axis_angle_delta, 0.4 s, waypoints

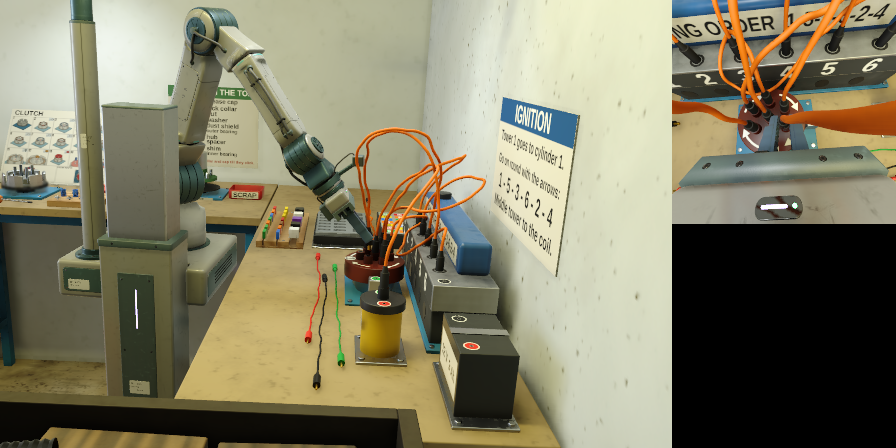R -104 -485 139, 5 -64 -77, -100 -9 1, 14. Base. Camera -1422 -523 512, 96 8 -26, 9 -99 4

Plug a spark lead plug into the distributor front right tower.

position: -0.1 0.0 -0.4; gripper: 0.0
base: 0.0 0.0 0.0
